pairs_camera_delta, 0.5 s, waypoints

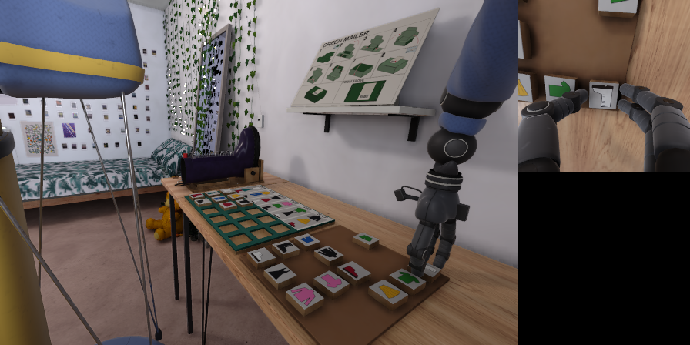R 375 203 534, -3 97 24, 81 -11 57, 52, tips 0 -38 176, 15 37 178, -15 37 178. Camera 1083, 4 -97 -23

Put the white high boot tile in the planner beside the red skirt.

position x=+0 y=+2 z=+0 rotation rx=+0.0 ry=-0.2 rz=-0.3 grip=-20 thumb thumb_x=+0 thumb_y=+4 thumb_z=+0 index index_x=+0 index_y=-5 index_z=+0 middle middle_x=+0 middle_y=-5 middle_z=+0
